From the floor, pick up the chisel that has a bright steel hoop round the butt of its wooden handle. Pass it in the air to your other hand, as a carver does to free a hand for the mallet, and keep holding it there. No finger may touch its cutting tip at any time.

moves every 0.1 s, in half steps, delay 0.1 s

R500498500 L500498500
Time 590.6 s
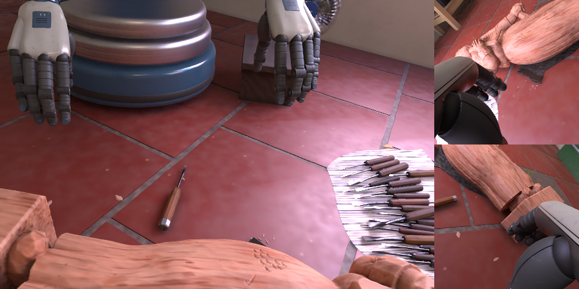C535 R423596418500600500526500403136t521485675i530648677m506649678r482650673l460647646e325514511 L537578429500600500475500597136t521515675i530352677m506351678r482350673l460353646e526524569

R500504500 L500504500
R500518500e502518500 L500518500e500518498
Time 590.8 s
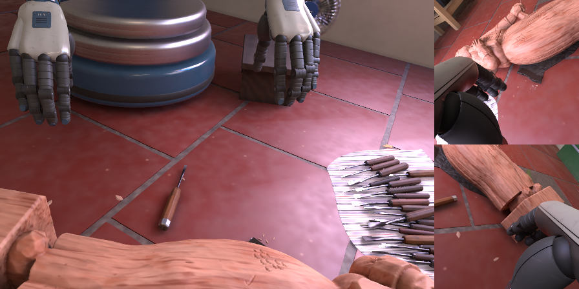C535 R423596417500600500526501403136t521485675i530648677m506649678r482650673l460647646e326514510 L537578429500600500475500597136t521515675i530352677m506351678r482350673l460353646e526524568

R500534502e502536500 L500534502e500536500
R500544502e500548500 L500544502e500548500
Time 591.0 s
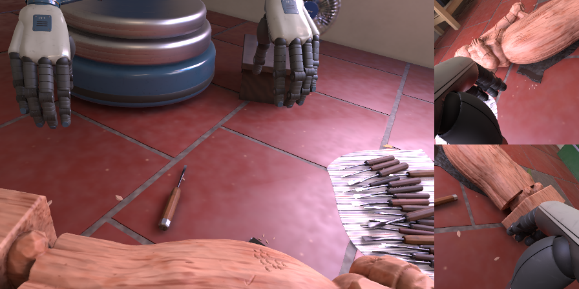C535 R423599417500600501526501403136t521485675i530648677m506649678r482650673l460647646e326515511 L537581429500600500475500597136t521515675i530352677m506351678r482350673l460353646e526525568

R500538500e500546498 L500538500e500546498
R500528500e500534498 L500528500e502536498
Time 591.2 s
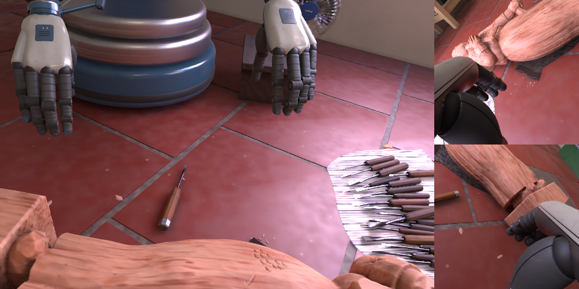C535 R423605418500600501526501403136t521485675i530648677m506649678r482650673l460647646e326522511 L537587429500600500475500597136t521515675i530352677m506351678r482350673l460353646e526532569

hold
hold
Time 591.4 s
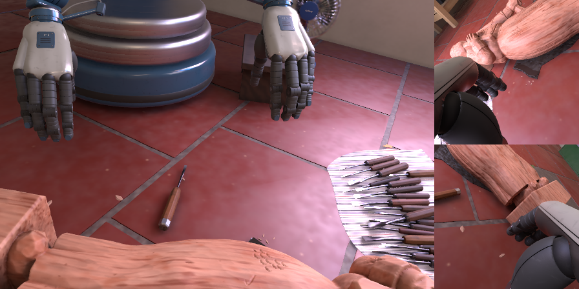C535 R423606418500600501526501403136t521485675i530648677m506649678r482650673l460647646e326524511 L537588429500600500475500597136t521515675i530352677m506351678r482350673l460353646e526534569

hold
hold
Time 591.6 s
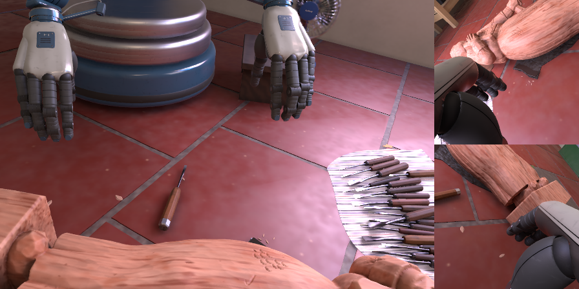C535 R423606418500600500526501403136t521485675i530648677m506649678r482650673l460647646e325524510 L538588429500600500475500597136t521515675i530352677m506351678r482350673l460353646e526534569

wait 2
Ri501500500r500495501
Ri502500500m501500500r500467498l502482507
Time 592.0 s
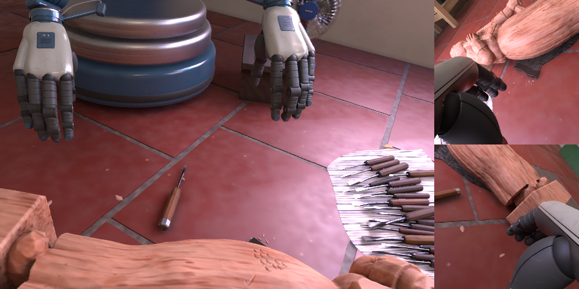C535 R423606418500600501526501403136t521485675i530648677m506649678r482649673l460647646e326524510 L537588429500600500475500597136t521515675i530352677m506351678r482350673l460353646e526534569

Ri503500500m502500500r502419471l506440504
Rm503500500r503418436l510413472
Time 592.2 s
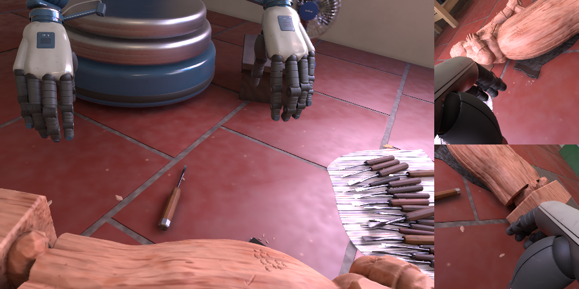C535 R423606418500600501526501403136t521485675i532648677m507649678r483607668l463621654e326524510 L537588429500600500475500597136t521515675i530352677m506351678r482350673l460353646e526534569

Rr503450428l508433436
Rr502488453
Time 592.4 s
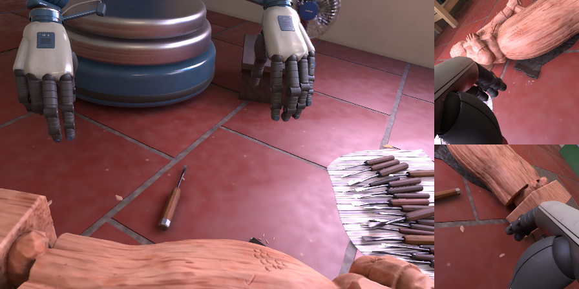C535 R423606418500600501526501403136t521484675i533648677m508649678r484560625l468566635e326524510 L537588429500600500475500597136t521515675i530352677m506351678r482350673l460353646e526534569

Rl501498470
Ri501500500r500501496l500502490
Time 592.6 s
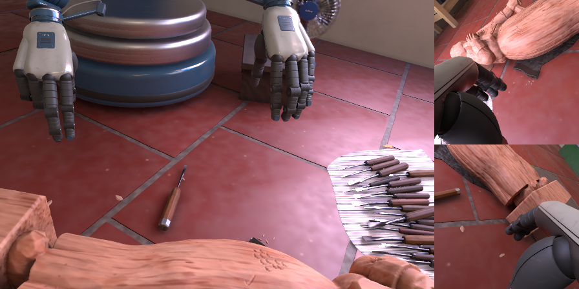C535 R423606418500600500526501403136t521484675i533648677m509649678r486557596l470554591e326524511 L537588429500600500475500597136t521515675i530352677m506351678r482350673l460353646e526534569

R504498499500498500500t500502501i501495501m500498500r500500498l500501494
R517500495498492500500t500506501i500491501m500494500
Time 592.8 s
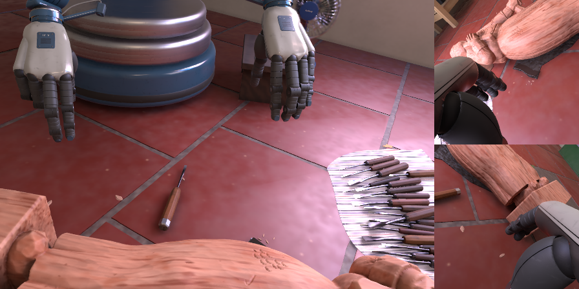C535 R423606418500600501526501403136t521484675i534648677m509649678r486557595l470555587e326524511 L537588429500600500475500597136t521515675i530352677m506351678r482350673l460353646e526534569

R535504489496482501500t500509502i500489501m500491500
R556506483496472503500t500511501i500490500m500490500
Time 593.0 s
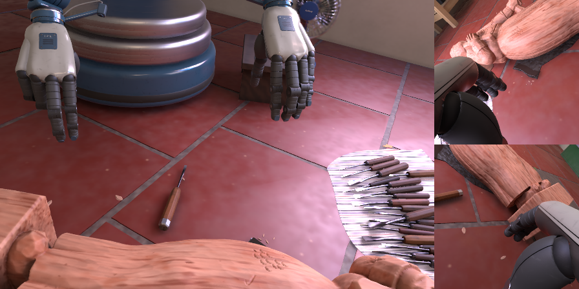C535 R426607417499600500529500404134t521487676i533641678m509645678r486557594l470555585e326524510 L537588429500600500475500597136t521515675i530352677m506351678r482350673l460353646e526534569

R569508478496466503500t500511501i500490500m500489500
R577508477496464501500t500507500i500490500m500489500
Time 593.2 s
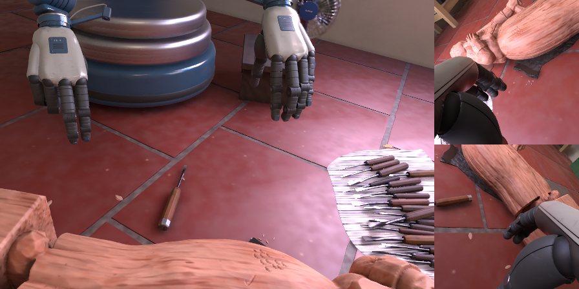C535 R432608415498600499540499408120t521494677i534634678m509638678r486557594l470555585e328524506 L537588429500600500475500597136t521515675i530352677m506351678r482350673l460353646e526534569

R575508477494462501500i500490500m500489500
R575506475494462501500t500501498i500490500m500490500
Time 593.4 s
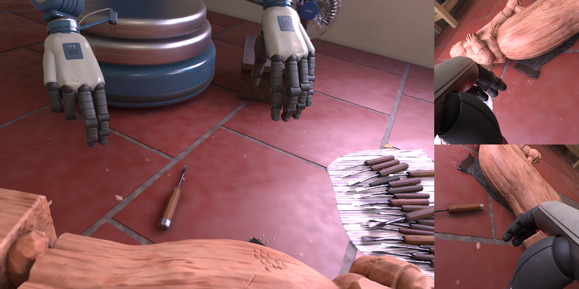C535 R440609413497600497551499414107t521501678i533627678m509631678r486557594l470555585e332524499 L537588429500600500475500597136t521515675i530352677m506351678r482350673l460353646e526534568

R575508477494462501500t500505499i500490500m500490500
R575510477496464499500t500508500i500496500m500489500
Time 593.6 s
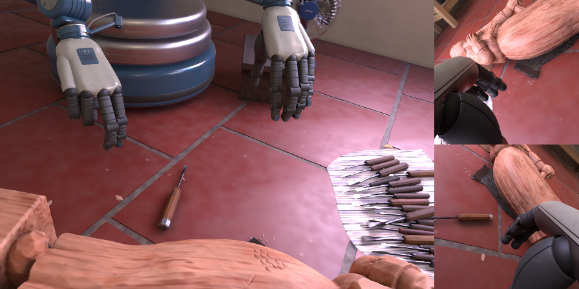C535 R447610410497600495563498422100t521501677i533621678m509624678r486557594l470555585e336523493 L537588429500600500475500597136t521515675i530352677m506351678r482350673l460353646e526534568

R575512477496464499500t500510500i500496500m500495500e544478424
R577512477496464501500t500511500m500496500
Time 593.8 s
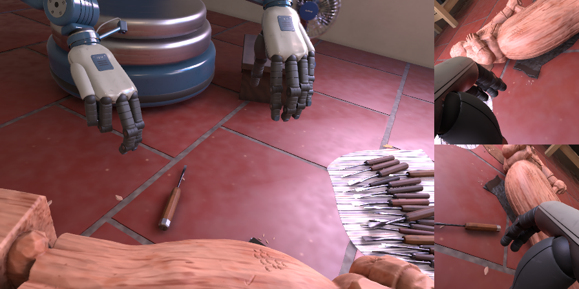C535 R455612408497600493572497431090t521506677i533617678m509618678r486557594l470555585e340521486 L537588429500600500475500597136t521515675i530352677m506351678r482350673l460353646e526534569

R575512477496462501500t500501500i500499500
R575516477496462499500t500507500i500495499m500494499r500500498l500501498
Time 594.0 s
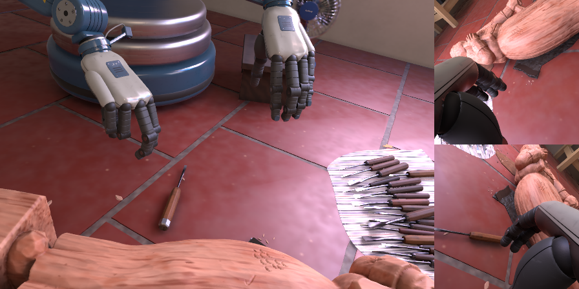C535 R465614405497599490583497444081t521513677i533616678m509616678r486557594l470555585e349517474 L538588429500600500475500597136t521515675i530352677m506351678r482350673l460353646e526534569

R571518478496462499500t500501500i500499500m500499500r499500500l501500500
R571524480496464499500t500505500i500501500r500500501
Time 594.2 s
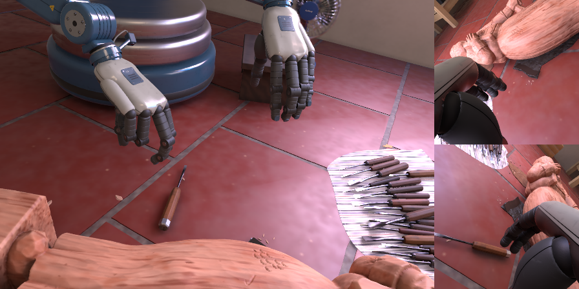C535 R471615403497599489588497453077t521515677i533613678m509613677r486557593l469556584e352516470 L537588429500600500475500597136t521515675i530352677m506351678r482350673l460353646e526534569

R566530481496464501500r500500501
R554536485496468501500i500501500
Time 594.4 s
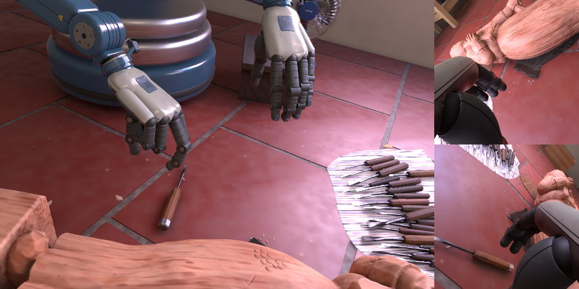C535 R478618401498599487594497465077t521516677i533615678m509615678r486557594l470555585e359512463 L538588429500600500475500597136t521515675i530352677m506351678r482350673l460353646e526534569

R544536483496472501500
R534540487498476498500e580486480
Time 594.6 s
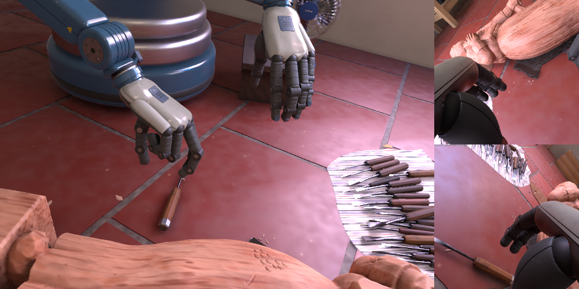C535 R483623399499599485597498476076t521517677i533615678m509615678r486557594l470555585e368508457 L538588429500600500475500597136t521515675i530352677m506351678r482350673l460353646e526534569

R528548488498482498500e582504504
R518552497e573514518
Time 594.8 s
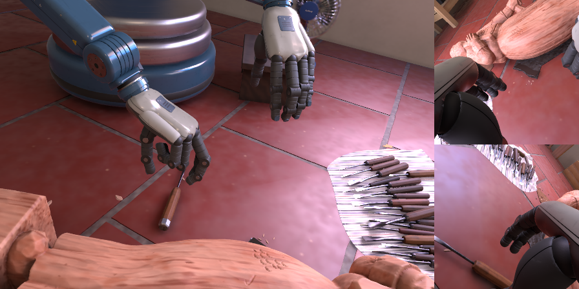C535 R487627397500599485599497484076t521517677i533615678m509615678r486557594l470555585e376506454 L537588429500600500475500597136t521515675i530352677m506351678r482350673l460353646e526534569

R510542500
R502526502
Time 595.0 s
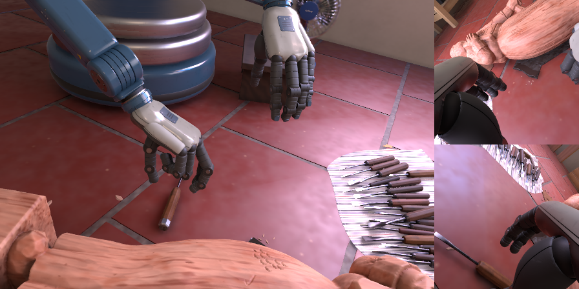C535 R488633397501599485599497486076t521517677i533615678m509615678r486557594l470555585e384507455 L537588429500600500475500597136t521515675i530352677m506351678r482350673l460353646e526534569

hold
hold
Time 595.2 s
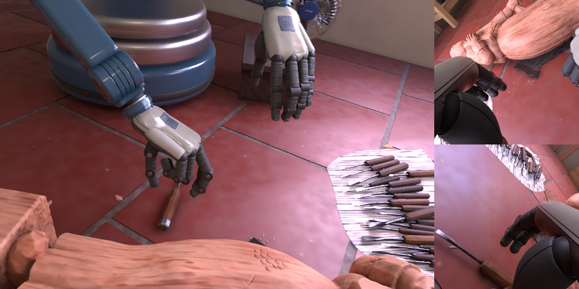C535 R489635397501599485599497486076t521517677i533615678m509615678r486557594l470555585e388509458 L538588429500600500475500597136t521515675i530352677m506351678r482350673l460353646e526534569

R500496500
hold
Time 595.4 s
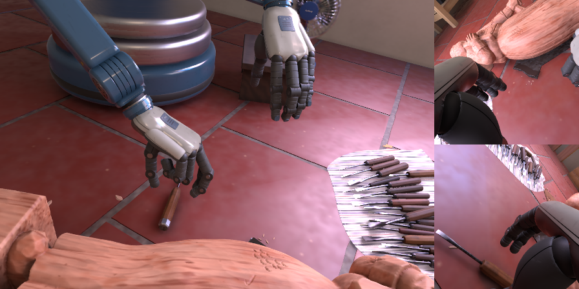C535 R489635397501599484599497486076t521517677i533615678m509615678r486557594l470555585e387508458 L538588429500600500475500597136t521515675i530352677m506351678r482350673l460353646e526534569

R500500500500498500500t500503500i500497500m500496500
R498504498t500505500i500495500m500495500
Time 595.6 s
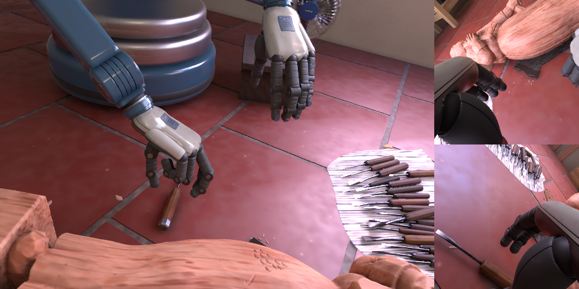C535 R489635397501599484599497486076t521517677i533615678m509615678r486557594l470555585e388509458 L538588429500600500475500597136t521515675i530352677m506351678r482350673l460353646e526534569

R498506500i500495500m500495500
R498508502498500498500t500504500i500495500m500495500
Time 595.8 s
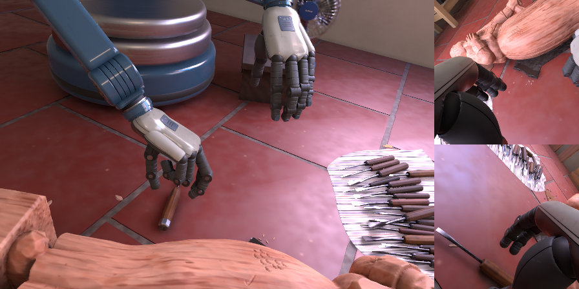C535 R488636396501599485599497487068t521521677i533611678m509610678r486557594l470555585e389509458 L538588429500600500475500597136t521515675i530352677m506351678r482350673l460353646e526534569

R500508500t500504500i500495500m500495500
R500510500t500504500i500495500m500495500
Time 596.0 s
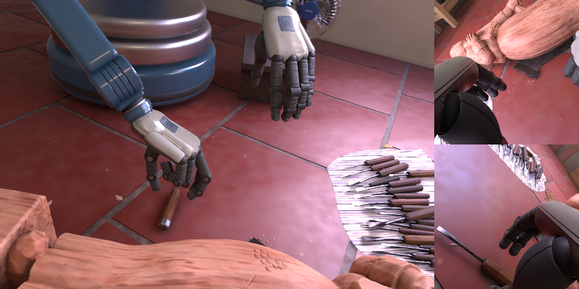C535 R488638396501599484599497487063t521523677i533608678m509607678r486557594l470555585e390510460 L538588429500600500475500597136t521515675i530352677m506351678r482350673l460353646e526534569

R500508500500500500500t500504500i500495500m500495500
R498510502t500504500i500495500m500495500
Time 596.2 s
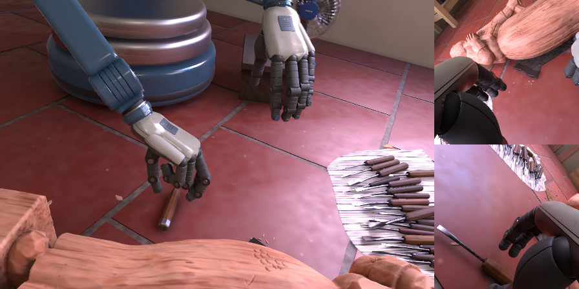C535 R489639396501599484599496487059t521525677i533606678m509605678r486557594l470555585e391510460 L538588429500600500475500597136t521515675i530352677m506351678r482350673l460353646e526534569

R500508502t500504500i500495500m500495500
R500508502t500505500i500495500m500495500
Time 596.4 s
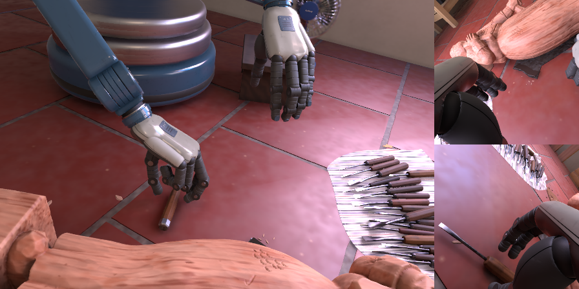C535 R489640397501599484599496487052t522528677i533601678m508601678r486557594l470555585e394511462 L538588429500600500475500597136t521515675i530352677m506351678r482350673l460353646e526534569

R498508498t500505500i500495500m500495500
R500508500t500505500i500495500m500495500
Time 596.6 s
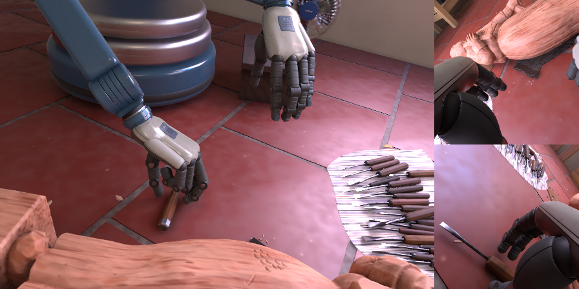C535 R488641396501599484599497487047t522530677i533599678m508598678r486557594l470555585e395511462 L538588429500600500475500597136t521515675i530352677m506351678r482350673l460353646e526534569

R500508502t500505500i500495500m500495500
R498508502t500505500i500495500m500495500
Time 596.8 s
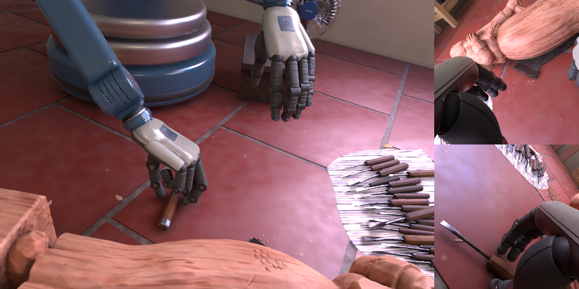C535 R489642396501599484599496487041t522533677i533596678m508595678r486557594l470555585e397511463 L538588429500600500475500597136t521515675i530352677m506351678r482350673l460353646e526534569

R498496502t500506500i500495500m500495500
Ri500495500m501495500
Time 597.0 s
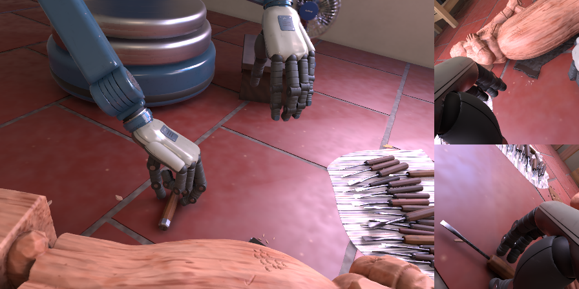C535 R489642396500599484599498487035t522535677i533592678m508591678r486557594l470555585e399511463 L538588430500600500475500597136t521515675i530352677m506351678r482350673l460353646e526534569

Rt500507500i500495500m501495500
Rt500506500i500494500m500495500
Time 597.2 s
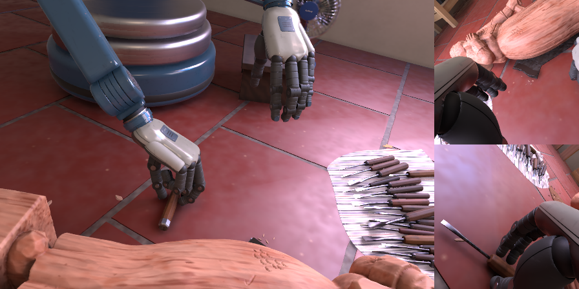C535 R489642396501599484599497487030t521537677i533590678m509589678r486557594l470555585e398511463 L537588429500600500475500597136t521515675i530352677m506351678r482350673l460353646e526534569

Rt500507500i500494500m500495500
Rt500507500i500494500m500495500
